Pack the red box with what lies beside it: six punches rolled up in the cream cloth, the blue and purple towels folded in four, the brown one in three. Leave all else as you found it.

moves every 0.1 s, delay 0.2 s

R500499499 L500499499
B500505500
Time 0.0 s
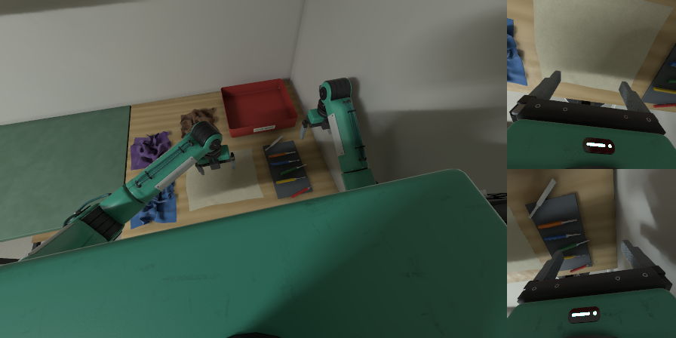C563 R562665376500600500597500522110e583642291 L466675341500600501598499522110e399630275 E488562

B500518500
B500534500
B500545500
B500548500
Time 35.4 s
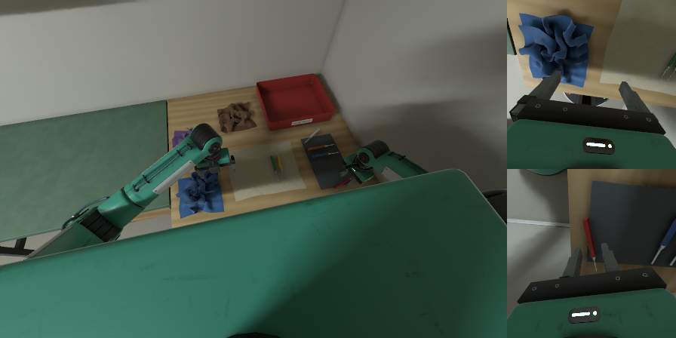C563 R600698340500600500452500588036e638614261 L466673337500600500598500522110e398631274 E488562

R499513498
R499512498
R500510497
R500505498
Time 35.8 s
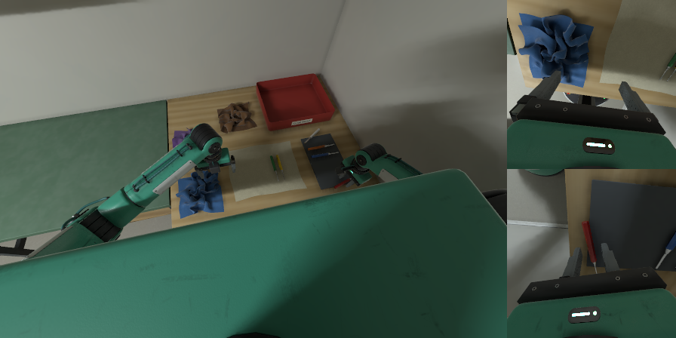C563 R599703340500600500453500588036e636617261 L466673337500600500598500522110e398631274 E488562

hold
R499499499
hold
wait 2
R500498499500500500495
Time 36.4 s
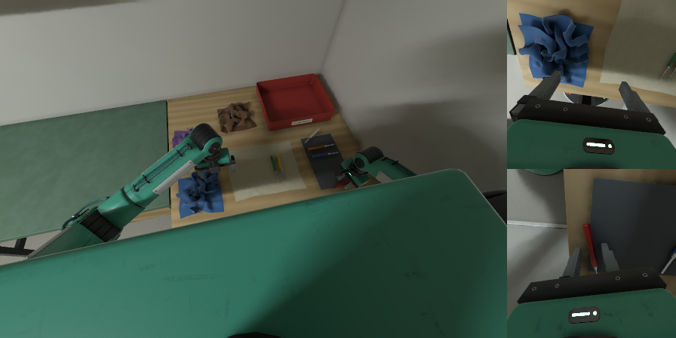C563 R599706340500600500453500588036e635618261 L466673337500600500598500522110e398631274 E488562

hold
R499499499500500499495
hold
R499499499500500500495
hold
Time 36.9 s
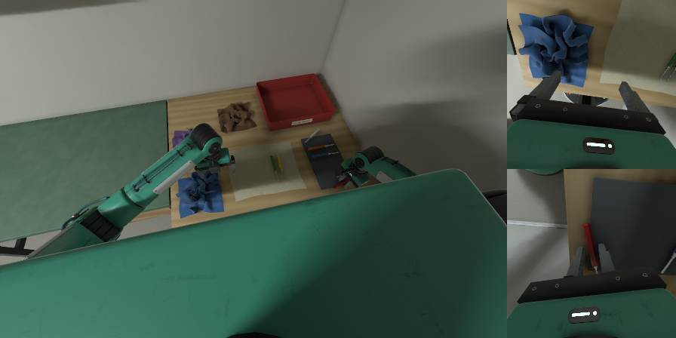C563 R600706340500600500453500588026e635618261 L466673337500600500598500522110e398631274 E488562

R500499499500500500495
hold
R499498499500500500495
hold
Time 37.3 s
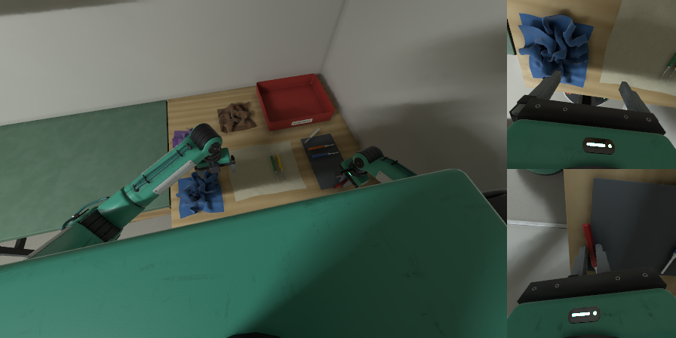C563 R599706340500600500453500588016e635618261 L466673337500600500598500522110e398631274 E488562

R499499499501500500496
R500499499
R500498499500500500500
hold
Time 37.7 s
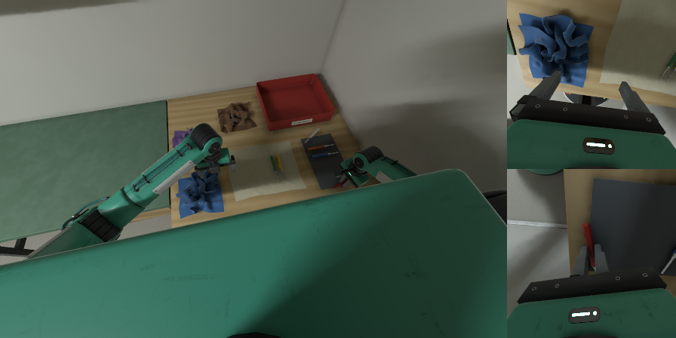C563 R599706340500600500453500588012e635618261 L466673337500600500598500522110e398631274 E488562

R499499499
hold
hold
R498495500
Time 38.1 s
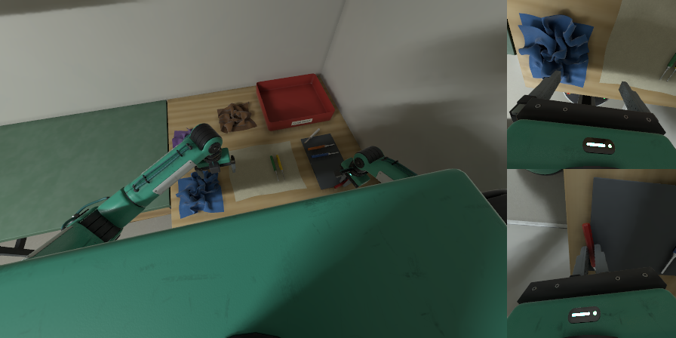C563 R599706340500600500453500588012e635618261 L466673337500600500598500522110e398631274 E488562

R496491501
R495489501
R493489502
R490490503500501500500
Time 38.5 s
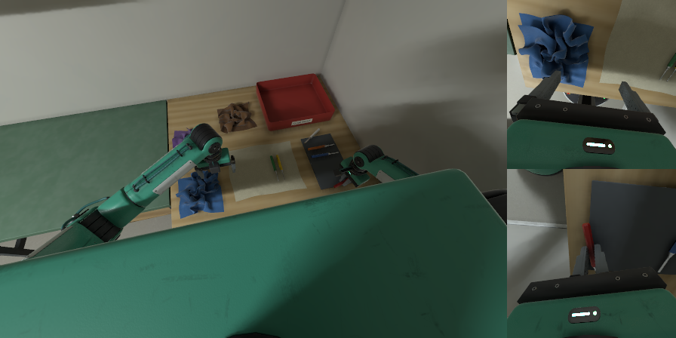C563 R599704340500600500453500588012e636617261 L466673337500600500598500522110e398631274 E488562

R488490503500504500500
R487490503500508500500
R486490504500511500500
R484491505500513500500
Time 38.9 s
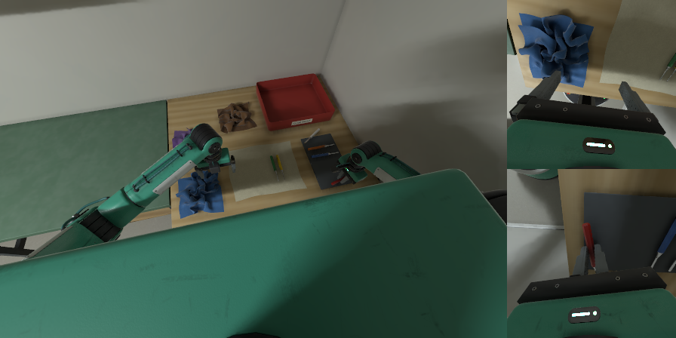C563 R594700342500600500457500590012e635618262 L466673337500600500598500522110e398631274 E488562

R483492505500514500500e484516503
R481493505500515500500
R480493505500516500500
R480492506501517500500
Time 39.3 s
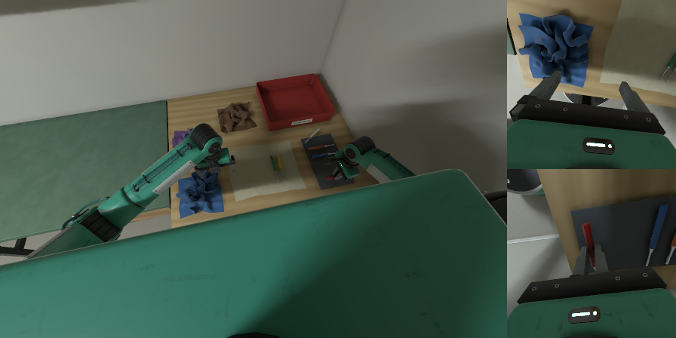C563 R588697344500600500475500597012e631623263 L466673337500600500598500522110e398631274 E488562

R480493506501517500500
R478494506500517500500
R477495506500518500500
R477495507500518500500
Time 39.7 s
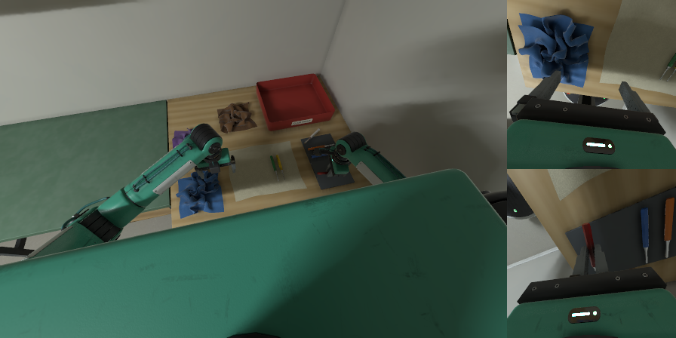C563 R581695347500600500497500600012e624629265 L466673337500600500598500522110e398631274 E488562

R477495507500518500500
R477496507500519500500
R476497506500519500500
R476497507500519500500e470516507
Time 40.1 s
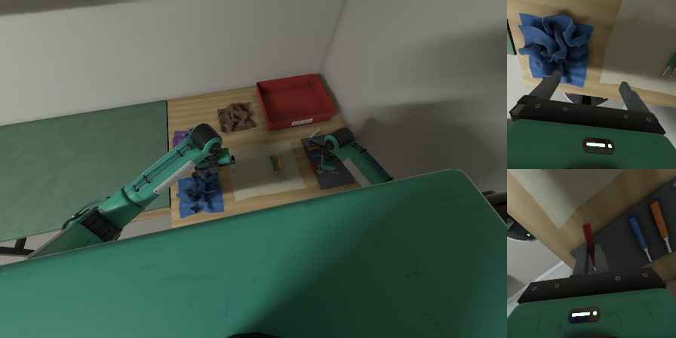C563 R570693350500600500527500596012e614636268 L466673336500600500598500522110e398631274 E488562

R476497507500519500500
R476498507500518500500
R476499507501518499500
R476500506501519499500
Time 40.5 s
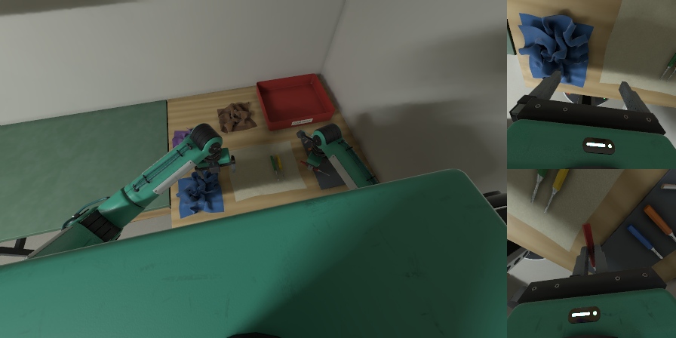C563 R560692354500600500553500585012e602642270 L466673336500600500598500522110e398631274 E488562

R476499506500519500500
R477500506500518500500
R478501507500518500500
R478502506500517500500
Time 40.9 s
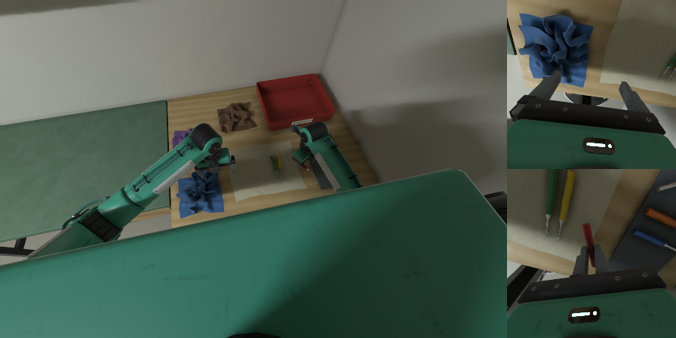C563 R550692357500600500574500567012e590646273 L466673336500600500598500522110e398631274 E488562

R478502506501517500500
R480503506501517500500
R481504505500516500500
R482505505500515500500
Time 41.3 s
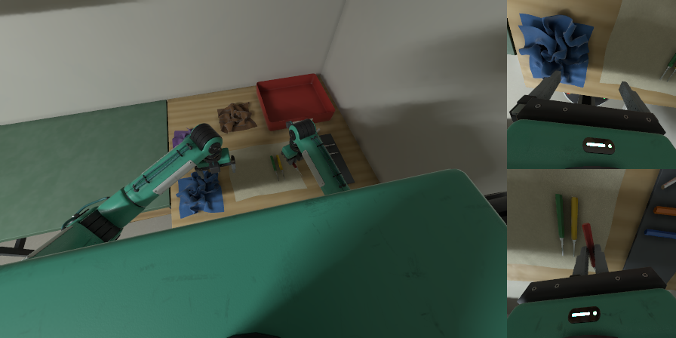C563 R541694360501600500589499546012e579649275 L466673336500600500598500522110e398631274 E488562

R483506505501514500500
R484507504501510500500
R486508503500506500500
R488508503
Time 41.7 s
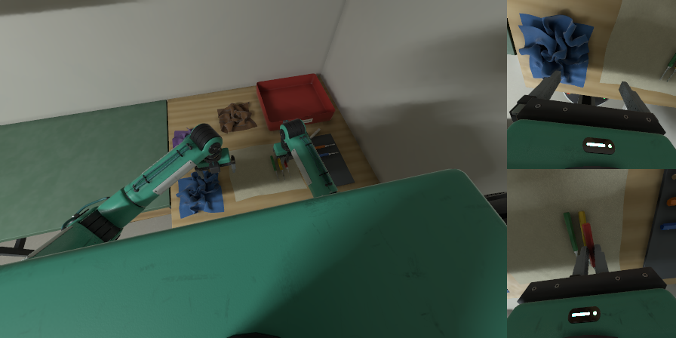C563 R533697362501600500597499526012e569650276 L466673336500600500598500522110e398631274 E488562

R490509503
R492510502
R494510501
R497509500
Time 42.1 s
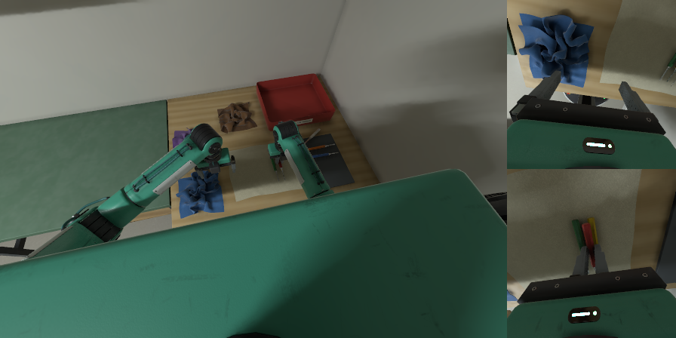C563 R529701364501600500597499522012e564650278 L466673336500600500598500522110e398631274 E488562

R499507499
R499504499
hold
hold
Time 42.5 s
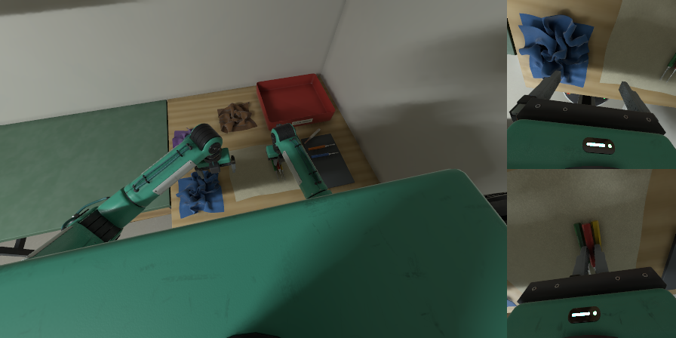C563 R527705364501600500597499522012e563650278 L466673336500600500598500522110e398631274 E488562

hold
hold
hold
R501499499
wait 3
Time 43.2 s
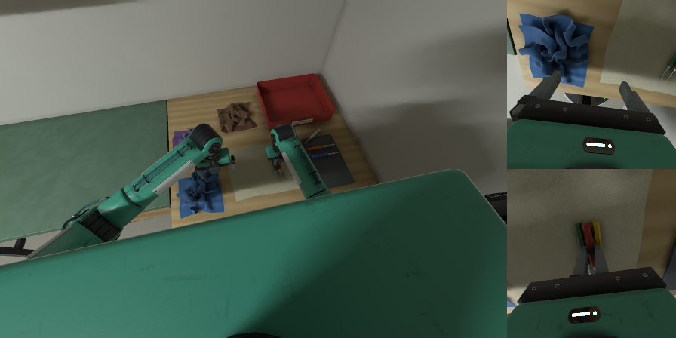C563 R527705364501600500597499522012e563650278 L466673336500600500598500522110e398631274 E488562

R501499499500501500510
R501499499500501500506
R500499499
hold
hold
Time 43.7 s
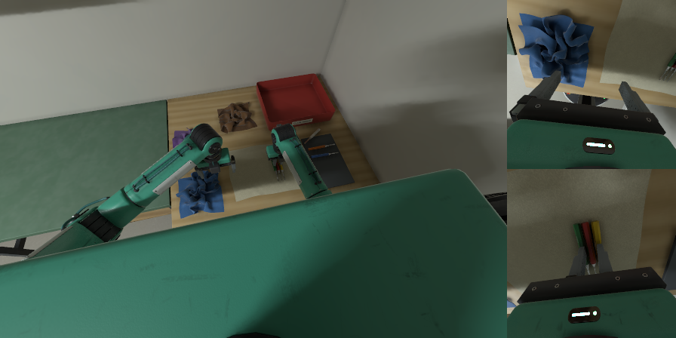C563 R528705364501600500598499522018e563650278 L466673336500600500598500522110e398631274 E488562

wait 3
R500495499
R501490499
R502487500
R503486500
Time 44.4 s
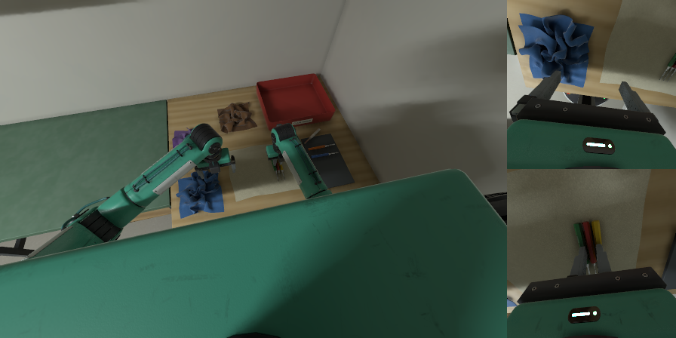C563 R527704364501600500598499522018e563650278 L466673336500600500598500522110e398631274 E488562

R504484500500499500500
R506483500500497500500
R510484501500492500500
R513484502500487500504
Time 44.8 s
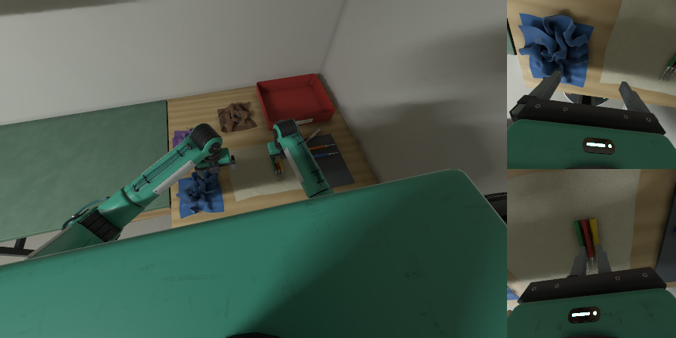C563 R529698365501600500597499523018e564649279 L466673336500600500598500522110e398631274 E488562

R515484502500484500500
R517485503500483500504
R519488503500482500500
R522489503500481500505
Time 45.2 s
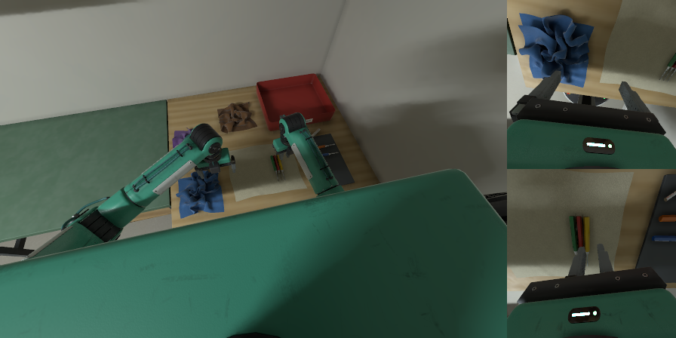C563 R534692366501600500591499541026e570648281 L466673336500600500598500522110e398631274 E488562

R523491503500481500500
R524493504500481500504
R525495504500481500500
R525496504500481500500
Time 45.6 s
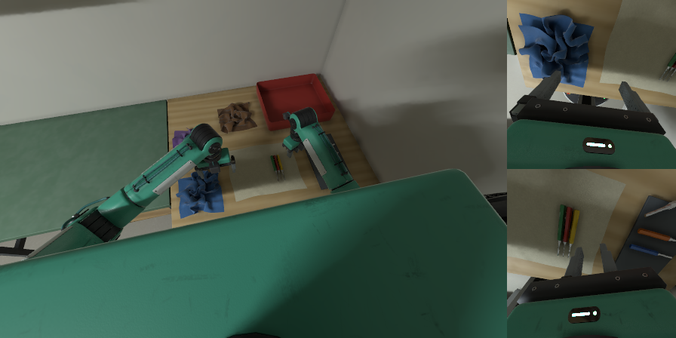C563 R544688368501600500576499565035e580646284 L466673336500600500598500522110e398631274 E488562

R525497504500480500500
R525498504500480500500e521490504
R525500504500481500500
R525501503500481500500
